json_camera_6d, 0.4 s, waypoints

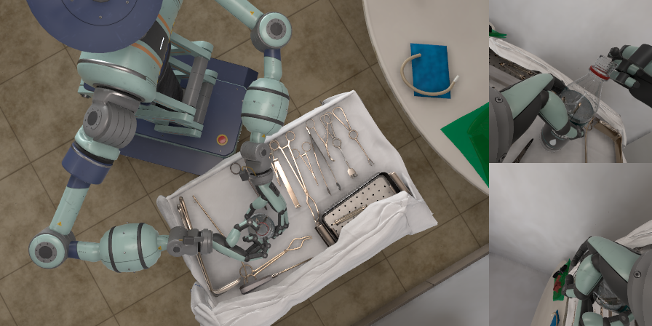R 51 171 1259, 82 -58 1, 58 81 7, 12, tips 17 28 106, 17 65 108, 7 44 71, -10 41 65. L 48 179 1392, -37 82 44, -90 -43 4, 69, tips 15 -3 124, 21 -87 125, 4 -88 125, -12 -86 121. Camera 1525, 0 -8 -100
{"right": {"position": [0.051, 0.171, 1.259], "rotation": [0.052, 0.052, -0.997, 0.577, 0.814, 0.073], "gripper": 0.012, "thumb": [0.017, 0.028, 0.106], "index": [0.017, 0.065, 0.108], "middle": [0.007, 0.044, 0.071], "ring": [-0.010, 0.041, 0.065]}, "left": {"position": [0.048, 0.179, 1.392], "rotation": [-0.220, 0.385, -0.896, -0.904, -0.426, 0.039], "gripper": 0.069, "thumb": [0.015, -0.003, 0.124], "index": [0.021, -0.087, 0.125], "middle": [0.004, -0.088, 0.125], "ring": [-0.012, -0.086, 0.121]}}

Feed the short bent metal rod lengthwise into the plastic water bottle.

{"right": {"position": [0.051, 0.171, 1.259], "rotation": [0.052, 0.052, -0.997, 0.577, 0.814, 0.073], "gripper": 0.012, "thumb": [0.017, 0.028, 0.107], "index": [0.017, 0.065, 0.107], "middle": [0.007, 0.044, 0.074], "ring": [-0.010, 0.040, 0.065]}, "left": {"position": [0.048, 0.179, 1.392], "rotation": [-0.220, 0.385, -0.896, -0.904, -0.426, 0.039], "gripper": 0.055, "thumb": [0.015, -0.010, 0.124], "index": [0.021, -0.084, 0.125], "middle": [0.004, -0.086, 0.125], "ring": [-0.012, -0.085, 0.121]}}
